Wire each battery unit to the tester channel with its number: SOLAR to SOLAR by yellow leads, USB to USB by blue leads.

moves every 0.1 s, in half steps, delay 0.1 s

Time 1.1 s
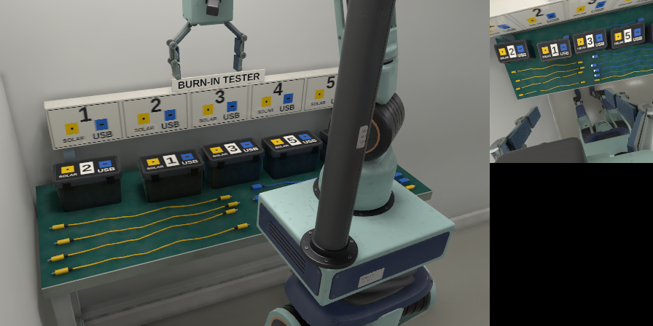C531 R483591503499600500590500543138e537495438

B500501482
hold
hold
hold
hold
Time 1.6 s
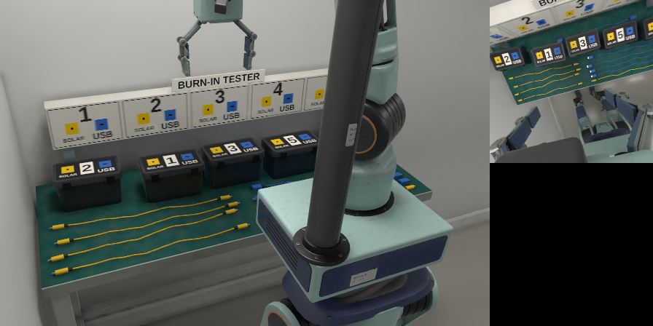C531 R486591506499600501592500539138e538495439

hold
R500504500
R500516500e500516500
R500534500e500534500
R500546500e500544500
R500554500e497544503
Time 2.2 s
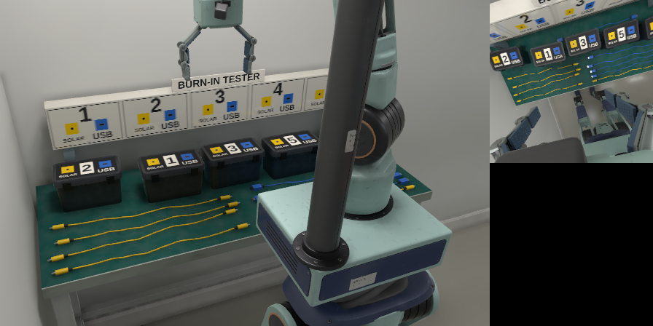C531 R487594506499600501592500539138e538498440

R500548500e499542501
R500542500e500540500
R500536500e501540499
R500538500e501542499
R500540500e501542499
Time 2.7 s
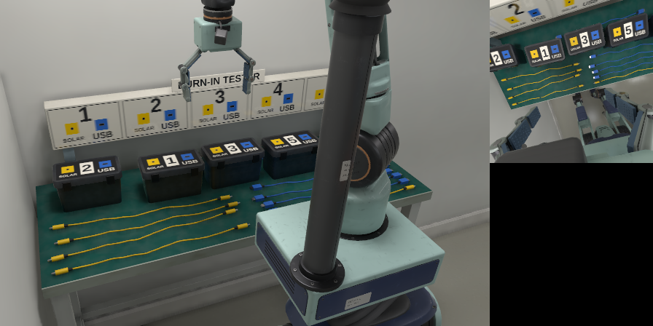C531 R487608506500600501592500539138e538510440

R500536500e501542499
R500522500e503532497
R500506500
hold
hold
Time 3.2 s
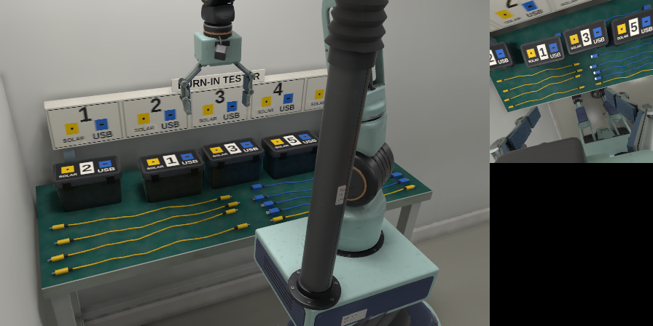C531 R487615506499600501592500539138e538519439

hold
hold
R489528503497486492460
R477554506494470480460
R472564509490458470460
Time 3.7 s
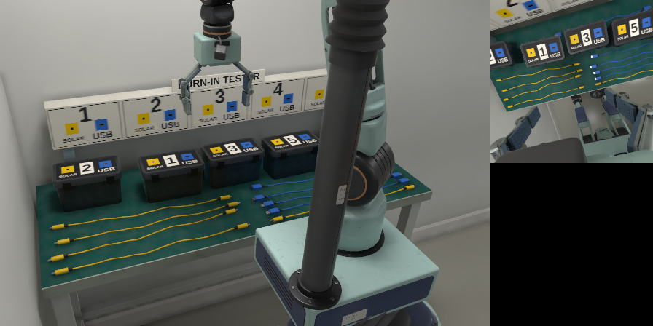C531 R486616506502600500591499542138e536519441

R475554506489450465460
R477550503489446465460
R476552502489446465460
R477554503488446463460
R477552503488446463460
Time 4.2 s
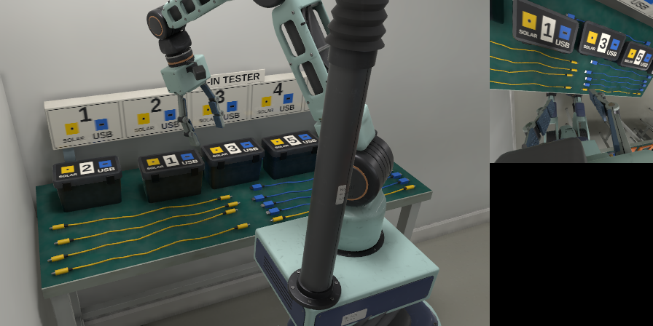C531 R479632508534594499558480579074e512531452

R477552503489446465466
R480552503489446465500
R482554502488444463500
R483556503488444463500
R486554503489446465500
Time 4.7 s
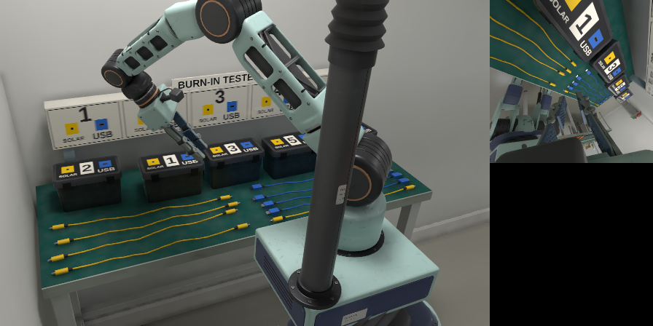C531 R473646508562577515503479598026e492548456

R486554503489446465500
R489562503489444465500
R492568506491448466500
R502580513494464477500
R512588520496484490500
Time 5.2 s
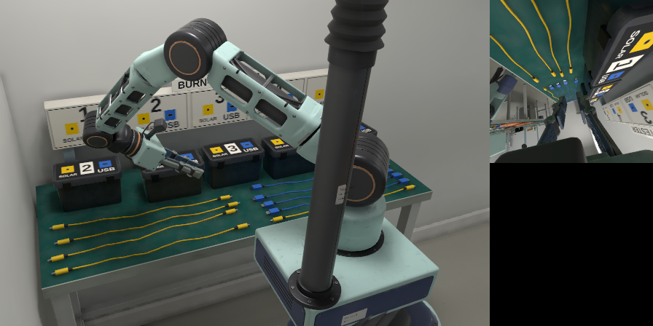C531 R470662509571557542451496587026e479564451

R520574522
R522552518
R514524508
hold
hold
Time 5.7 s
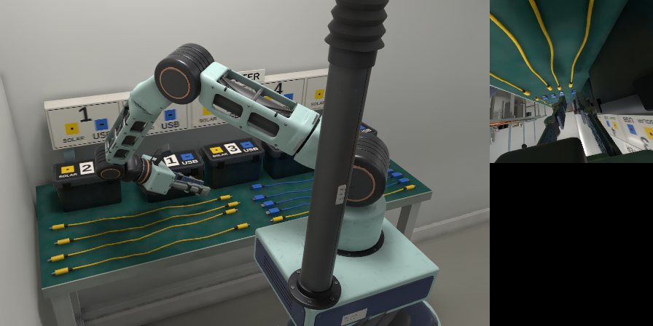C531 R473679514570554546445500584026e475575454

hold
R513514510
R530528521
R544538529500498500500
R549542530
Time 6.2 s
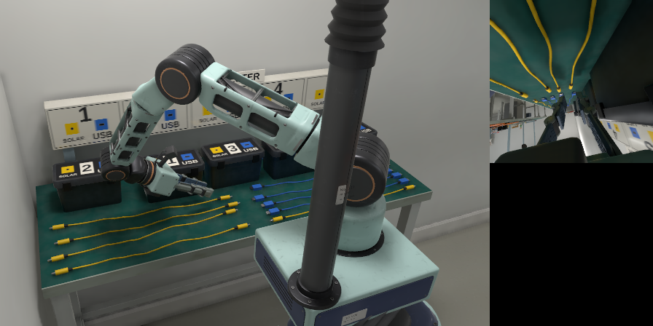C531 R476682516570554546445500583026e475576456

R544540529
R536534523
R526524517
R517516511
hold
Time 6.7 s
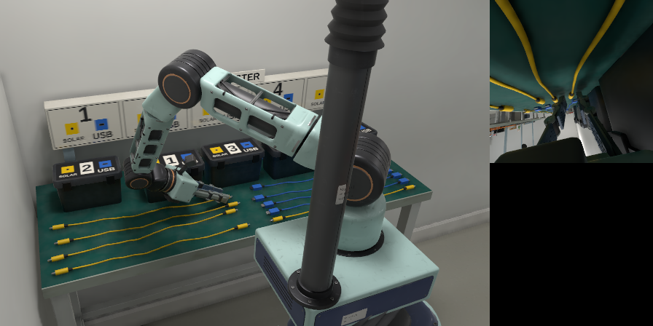C531 R487691523570554547444500583026e475580460

R504504501
hold
R504504501500500500474
hold
hold
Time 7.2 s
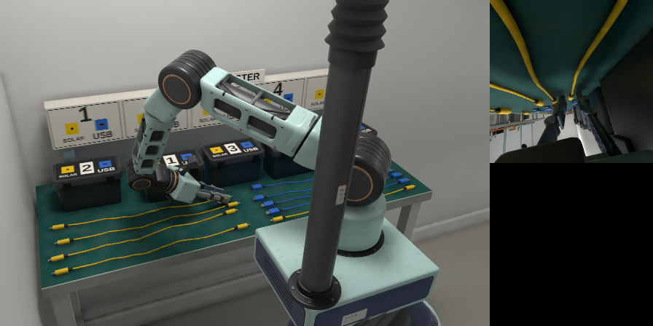C531 R488692523569555547444499583025e475580460

hold
hold
hold
hold
hold
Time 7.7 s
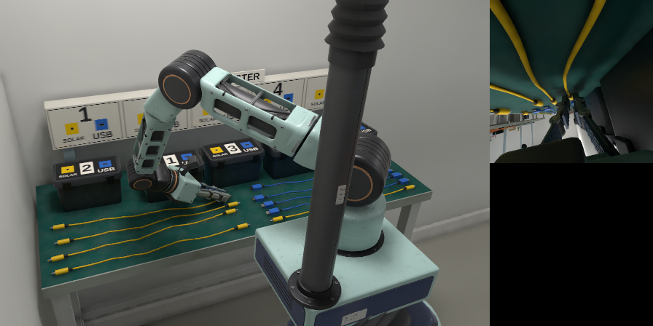C531 R488692524569554547444499583011e475580460

R496474496
R491442492500502500500
R483412486503508508500
R477404483506516517500
R477418481510526532500
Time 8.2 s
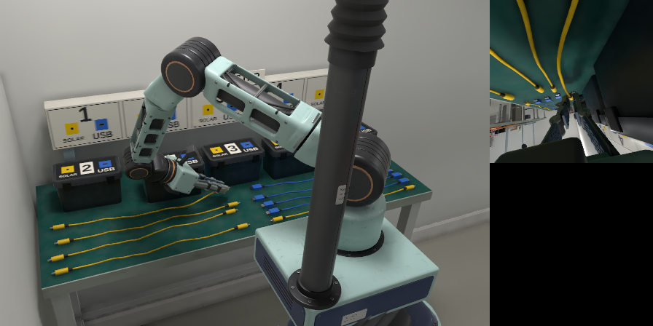C531 R486681522569556546446497584010e478570458

R476436479515536545500
R477452478516542549500
R474458478516544549500
R473464476518544551500
R471470472516542549500
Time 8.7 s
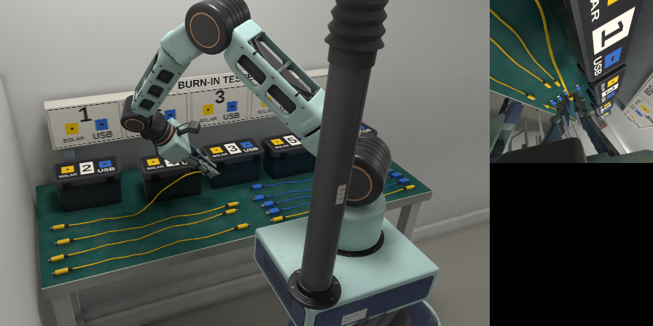C531 R480664516555576534482471594010e491549455

R470474471516540549500
R468478469516540549500
R465482467517542552500
R464484468517542552500
R461486471518540551500
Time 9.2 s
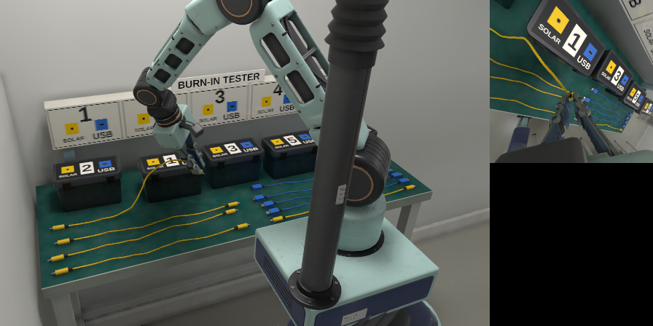C531 R471657508527591531535461585010e504534447

R459488474518540551500
R457492481516540549500e517482450
R455494490515540551500e503490448
R452496504518542551500e486502445
R449500521518540548500e464516443
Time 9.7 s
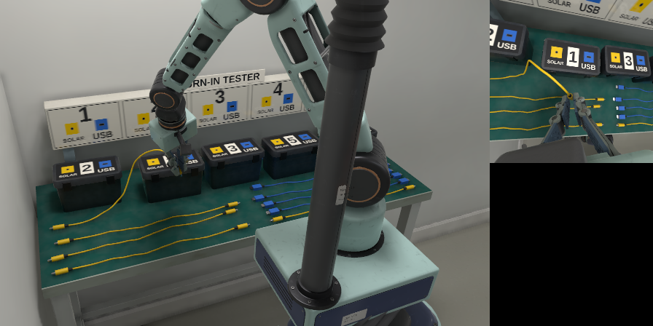C531 R460655502495591541578478558010e510528435

R443506551513530538500
R438508579509520525500
R445512592504510513500
R459514586
R474510564500500503500
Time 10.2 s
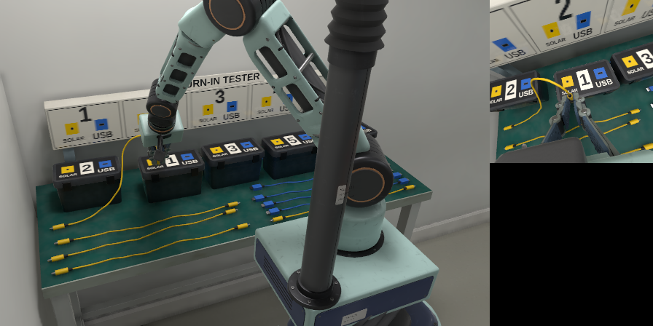C531 R446656514481583552593499536010e498536433

R484508546
R492504523
R499502507
hold
hold
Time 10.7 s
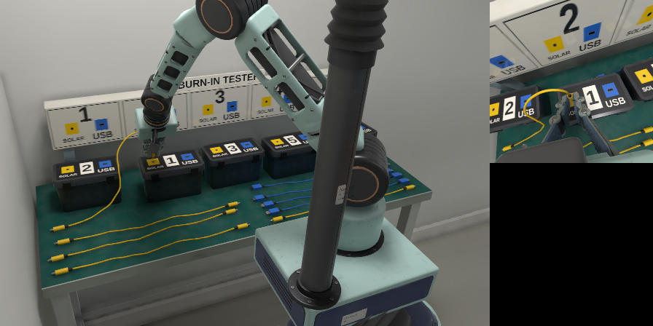C531 R440658527480583553594500535010e496540442

hold
hold
R500502497501500501500
R501506496501500504500
R500508497
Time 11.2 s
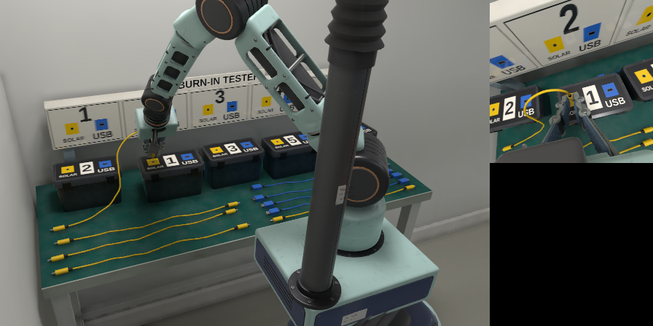C531 R440658527480582553594500535010e495540442

R500510500
R500512500
R501514499
R501516499
R501518499
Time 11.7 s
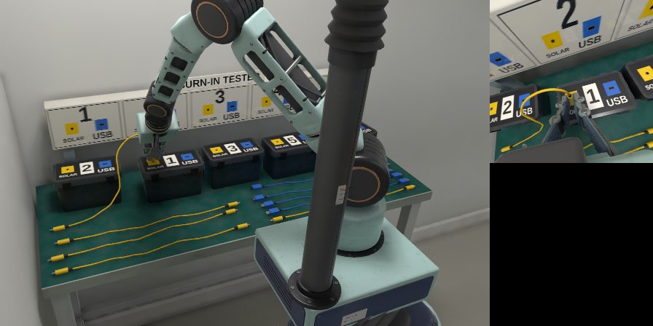C531 R441660527478582553594502535010e494541441

R500522497
R500526497
R500532497
R500534497
R500530497
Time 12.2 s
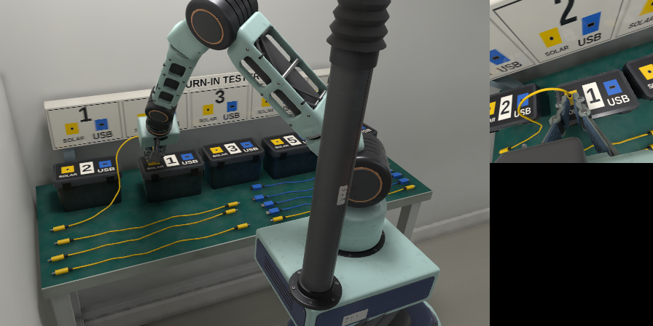C531 R441663527478581555594502535011e491543439

R500528497
R500516497
R500506497
R500498497
R500494497
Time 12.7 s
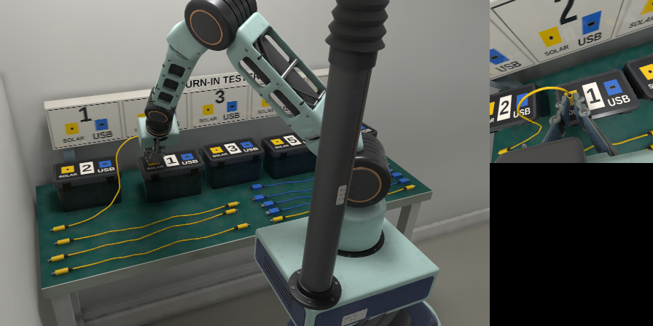C531 R441663527478581554594502535010e491543439

hold
R500494497
hold
hold
R500494497500500500513
hold
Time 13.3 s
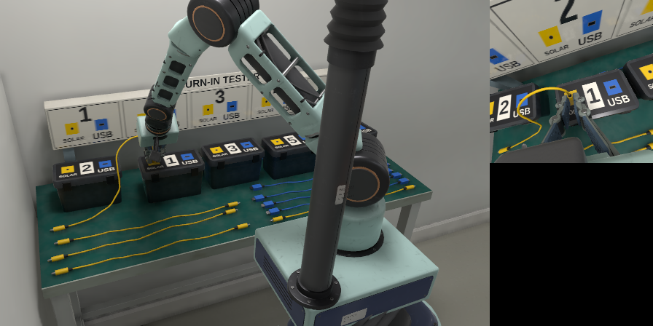C531 R441662527479582553594502535010e492542441

hold
hold
R504490487
R512468464
R517458433
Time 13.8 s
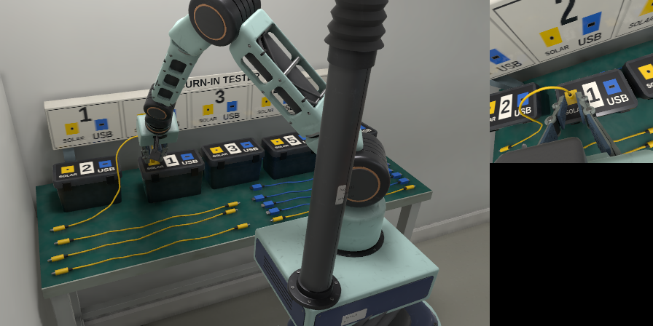C531 R441661526479582553594502535024e493541440

R521466403
R513482385503496494500
R502494377505488486500
R485502391508476474500
R472504420509462462500e501504473
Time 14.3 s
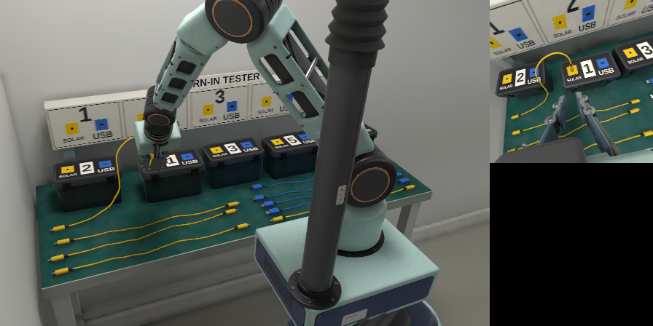C531 R445654503479582553593499538024e501534417

R458506443506454453500
R447506451502450452500
R438508457495448456500
R431508464487446462500
R426510470480442472500
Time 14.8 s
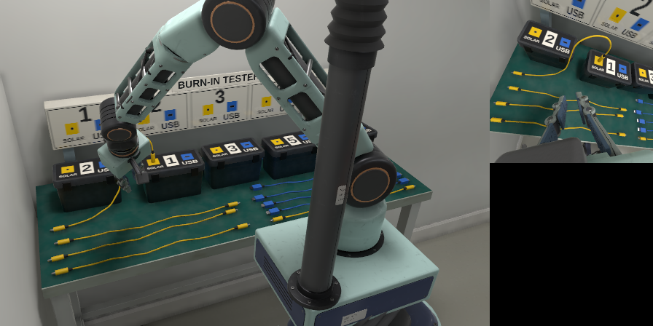C531 R433655483490585551560464572024e498536419

R422512475473440485500
R423516482467442499500
R428520489463444512500
R432524496462444525500
R442530502467448532500
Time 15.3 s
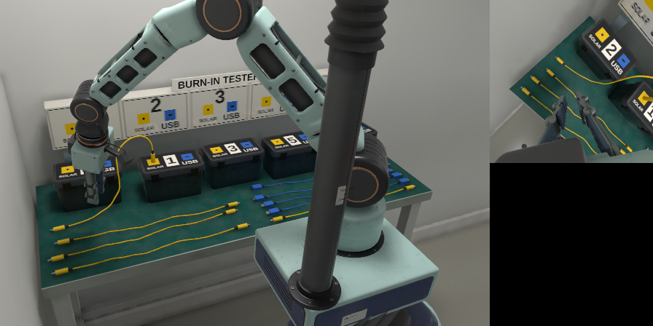C531 R413659476480596522509480598024e495540443

R442540511472452537500
R437556520475456540500
R436568532481466534500
R446576545490484519500
R458576540
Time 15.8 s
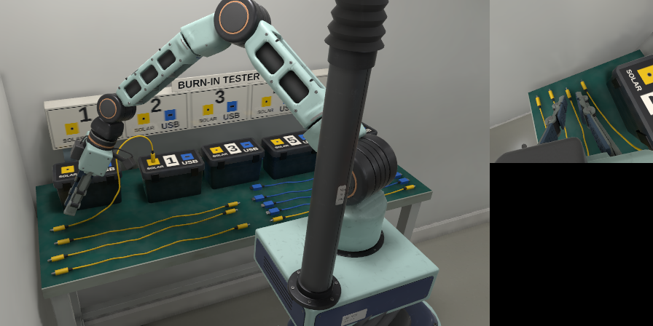C531 R397671480452587485469500595024e500559481

R469564529
R482546522
R493522510
hold
hold
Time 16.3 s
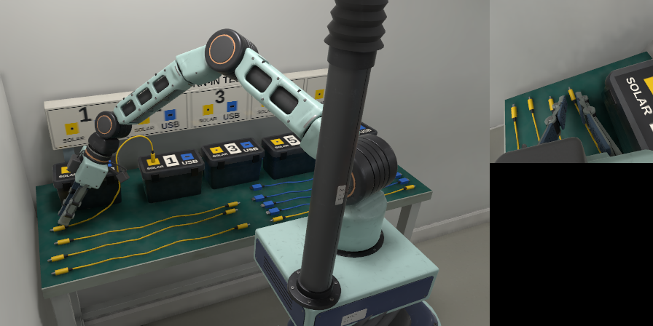C531 R389685487450585483468500595024e495576487

hold
R497510500
R493520499499502501500
R489526497
R487524499
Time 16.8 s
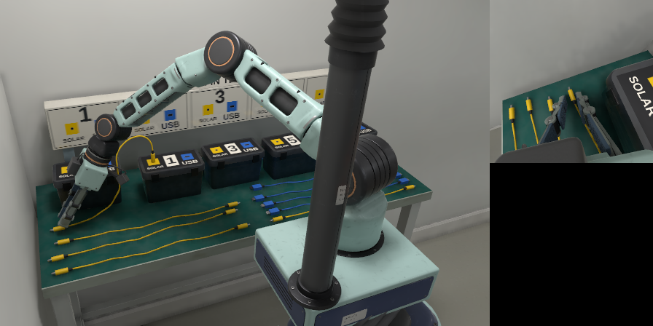C531 R389687487450585483468500595024e495578487

R490520499
R493514499
R496508499
hold
hold
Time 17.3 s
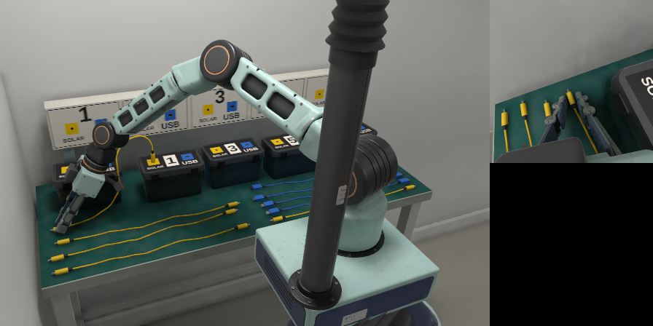C531 R386691487449585483469500595023e492582487

R499506496500500500476
hold
R499506496499498499500
hold
hold
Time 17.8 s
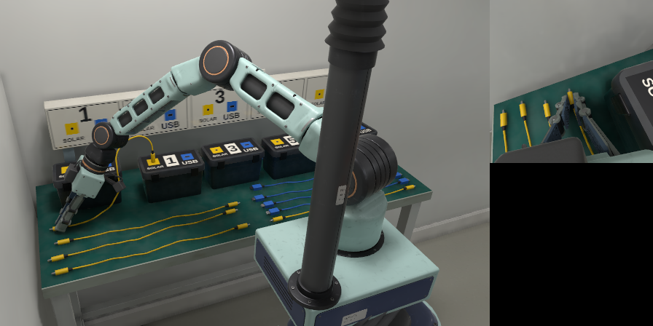C531 R386691487450585483468500595011e492582487

hold
hold
hold
R504472496
R507438493
R508402497500504500500
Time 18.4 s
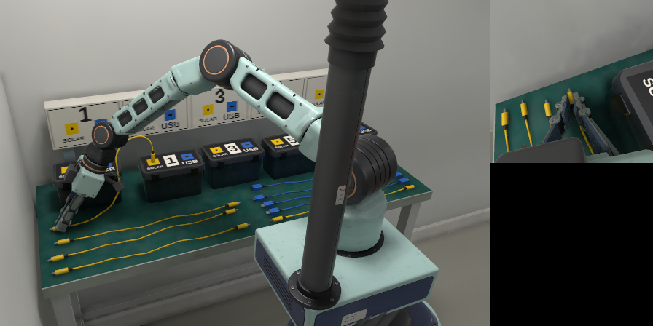C531 R386690486450585483468500595011e493580487

R511388497500510500500
R513384501500532497500
R513394504500556497500
R510400510500568497500
R512408517500572497500
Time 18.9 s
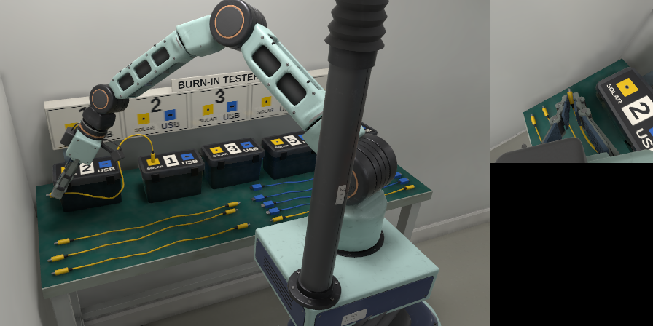C531 R389664486448585492485501599011e498555474

R509412528501572499500
R508416535501572499500
R508420547501572499500
R508436558503572497500
R508470572503574497500
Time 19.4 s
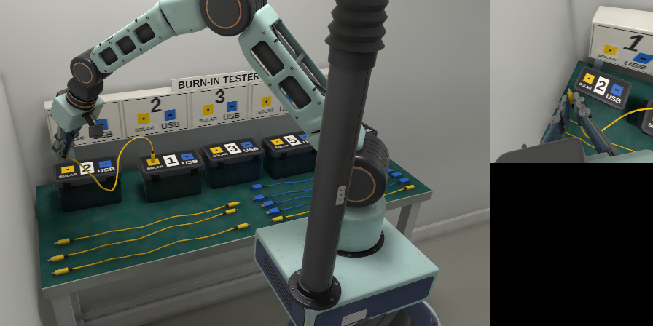C531 R392640493454585524549502587011e496540443

R507506579503570500500
R497536584503560500500
R489546578501544499500
R484542563501526499500
R487528543
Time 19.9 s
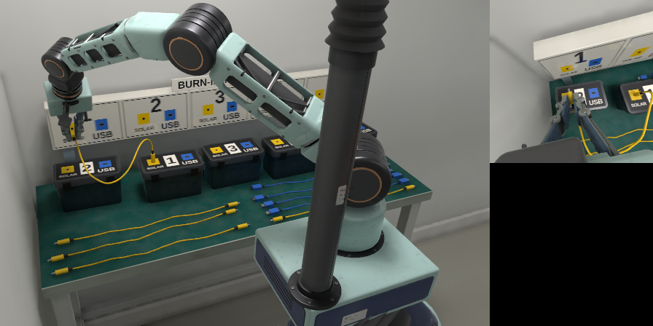C531 R392639514479586547592500540011e480556439

R493512521
hold
R499500499
hold
hold
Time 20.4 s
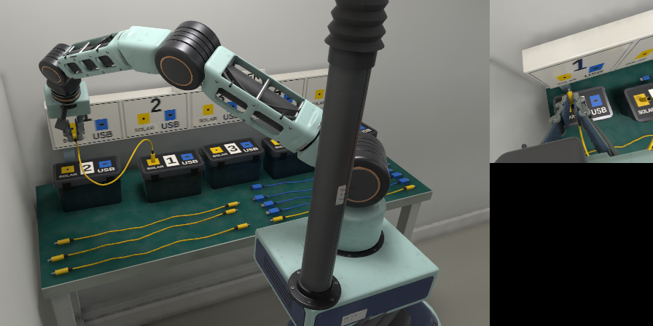C531 R390643520481585548593500537011e477562443

R495498511501500501500
R489496520
R488498524
R491502524
R492500520
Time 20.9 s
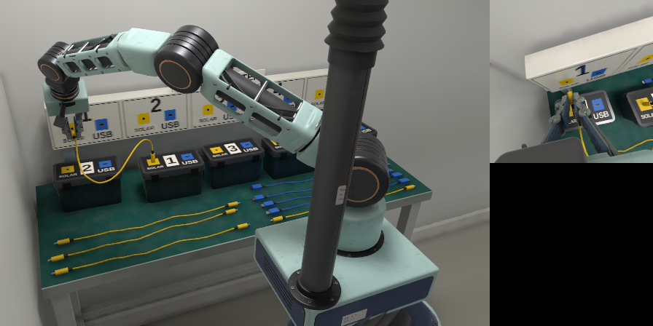C531 R389642523481585549593500537011e476565446

R493500516
R493500513
R493500513
R495502514
R493502519
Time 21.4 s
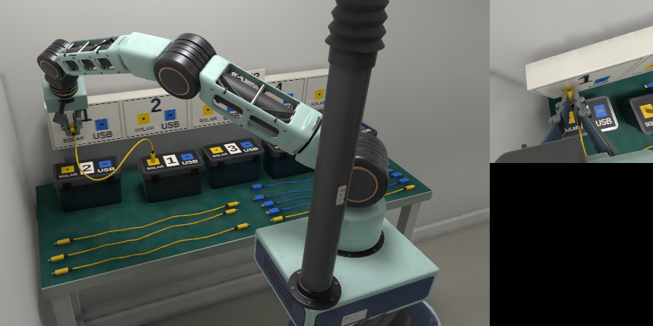C531 R387642527481585549593500537011e475570450

R492502520
R492502523501500501500
R492500523
R491500527
hold
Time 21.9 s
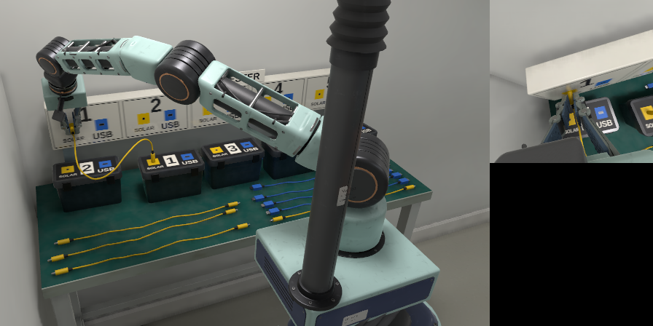C531 R386642529481586547593500537011e475574453

hold
R495502517
R497502509
R500502503
R501500501
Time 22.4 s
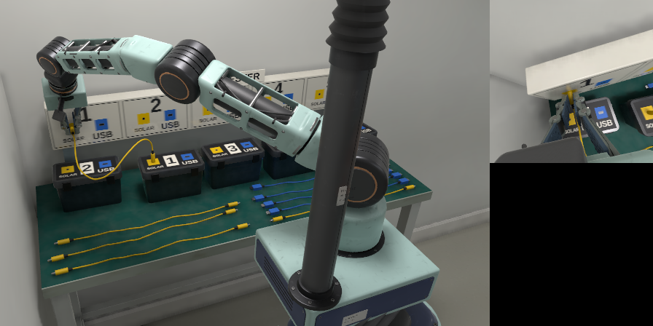C531 R386642529481586548593500537011e475573452

R501500501
R501500501
hold
hold
R496500513500502500500
R492498526
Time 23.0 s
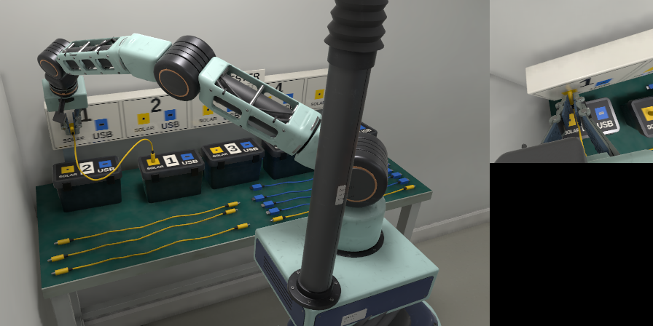C531 R386642529480585549593501537011e475571451

R487498537503502500500
R484500543
R484500543
R488500533
R495500517
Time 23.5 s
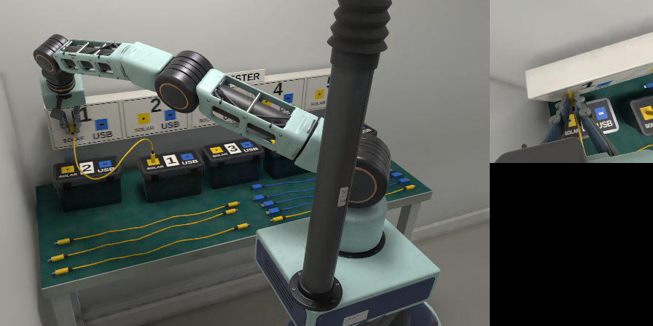C531 R385642530483587546593499536011e474580456

R503500500
R506500494
R507498493
R507498493
hold
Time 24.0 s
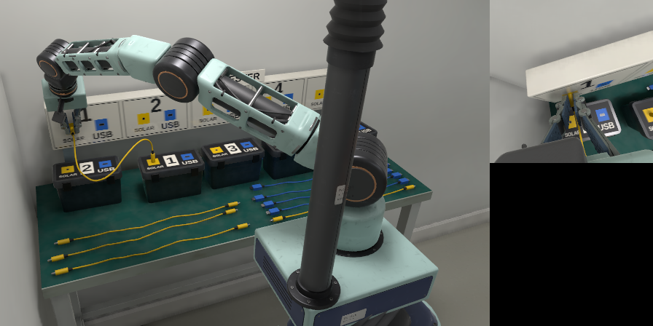C531 R385643530480585550593500536011e475572451

hold
R507498493499502499513
hold
hold
hold
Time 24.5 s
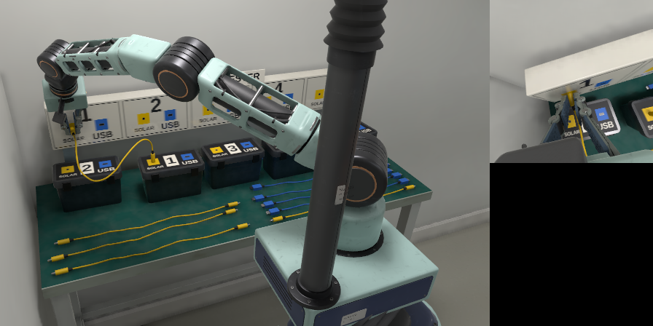C531 R386642529481585550593500536017e475571451

hold
hold
R504486487
R511462466
R520450436492506503500
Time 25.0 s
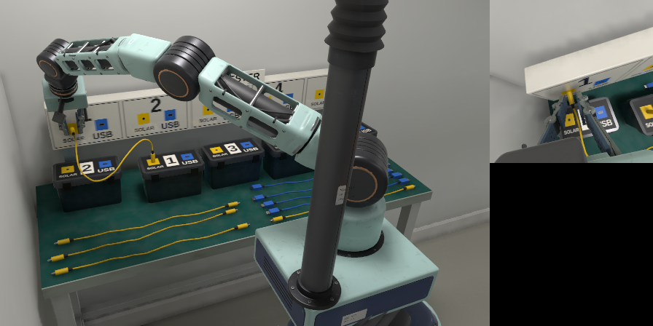C531 R387642528481585549594500535024e475570450

R531456410478516509500
R535474400465526513500
R534484402452536518500
R532494409445540519497
R534500413444540521500
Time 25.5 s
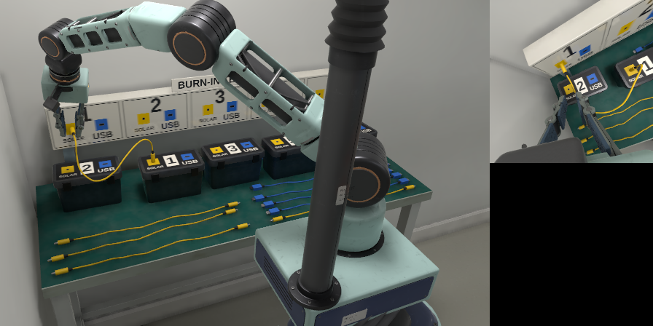C531 R394632508480591535597514521024e484551442

R535504412444540521500e548450508
R534510410442540522500
R531520413444540521500
R531530416444540521500
R527546423444540521500
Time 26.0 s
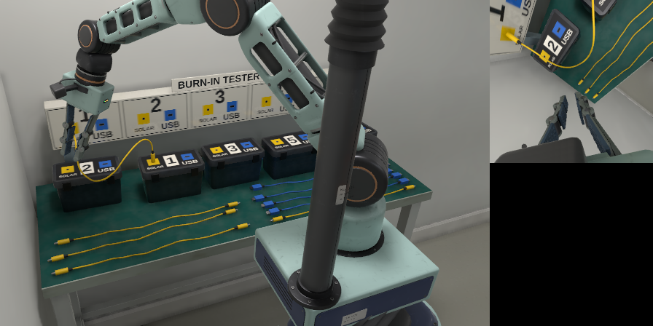C531 R404634482464593493589531467021e498538444

R523566436442540522500
R515582456444540521500
R508596474444540521500e495546592
R500606486445540522500e484572606
R490612490449538521500e475596609
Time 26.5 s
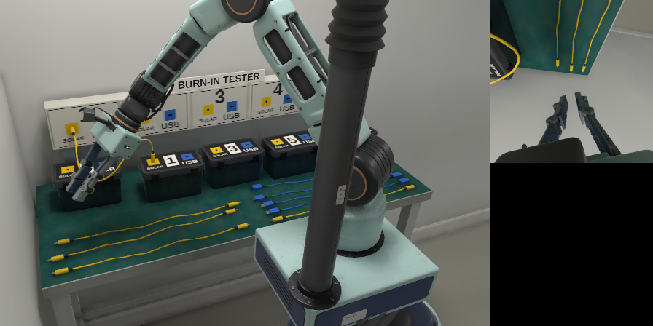C531 R409653466440573466564518425021e504540460

R480610489462530516500
R471608486480516509500
R469594486493506504500
R473570488499502501500
R483542495
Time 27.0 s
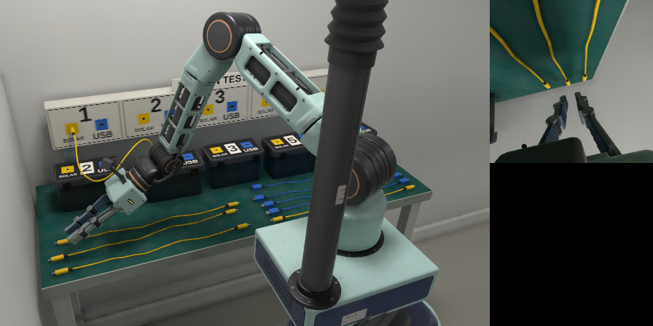C531 R403682463425554462545500411021e494565479

R493520499
hold
hold
hold
R490508496
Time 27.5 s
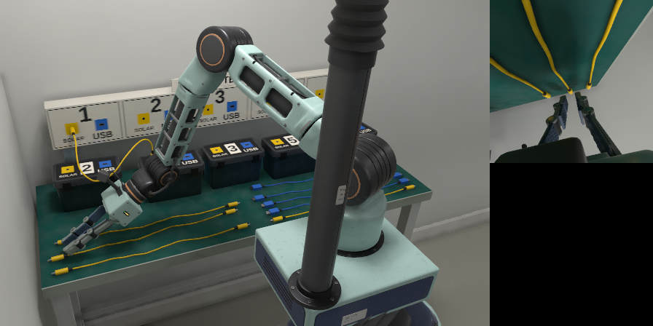C531 R401687462425554463545500410021e492571480

R481514493
R479520490
R480518492
R483514492
R489512495
